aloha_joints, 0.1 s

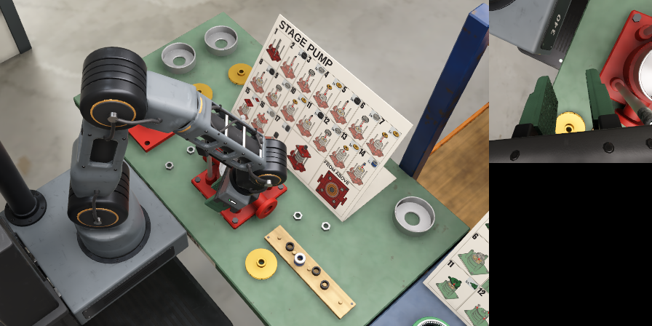R joints 36 8 132 8 71 18, 260 -114 172, -34 40 -85, 83 55 -8, 33. Torso joints 498. Base. Camera -99 -590 1254, 36 39 -85, 76 -65 2
[0.623, 0.140, 2.302, 0.133, 1.239, 0.313, 0.35, 0.498, 0.000, 0.000, 0.000]

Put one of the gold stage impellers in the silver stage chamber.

[0.825, 0.365, 2.195, 0.247, 1.191, 0.300, 0.35, 0.498, 0.000, 0.000, 0.000]
